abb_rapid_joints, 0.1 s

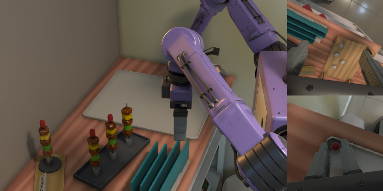R joints 143 41 -34 102 -31 -61 -11, 238 -591 44, -52 -15 -84, -28 96 0, 24. L joints 152 49 70 116 94 124 -159, 342 165 402, 0 0 -100, 0 100 0, 94. Torso joints 819. Base. Camera 313 1070 1089, 11 -82 -56, -99 -11 -3
T_ROB_R: MoveAbsJ [143.0,40.7,-33.5,102.1,-31.2,-60.9,-10.5], vmax, fine, tool0;
T_ROB_R: g_MoveTo 23.6;
T_ROB_L: MoveAbsJ [151.8,49.4,69.9,116.1,93.9,123.6,-159.4], vmax, fine, tool0;
T_ROB_L: g_MoveTo 94.0;
Set_torso [819.0];
Set_base [0.0,0.0,0.0];

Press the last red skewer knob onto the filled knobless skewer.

T_ROB_R: MoveAbsJ [140.7,41.9,-32.9,101.8,-33.0,-58.5,-10.4], vmax, fine, tool0;
